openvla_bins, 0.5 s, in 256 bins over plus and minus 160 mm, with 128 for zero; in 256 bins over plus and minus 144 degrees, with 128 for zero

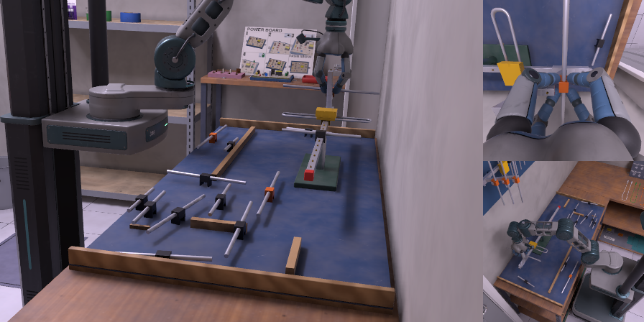R 261 -216 1579, -3 96 29, 83 -14 54, 24, tips 0 -21 157, 22 0 157, 0 22 157, -21 0 157. Base. Camera 445, 3 -96 -29

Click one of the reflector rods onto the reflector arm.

128 138 131 128 128 128 14 128 127 128 130 128 129 128 130 129 128 128 129 128 128 128
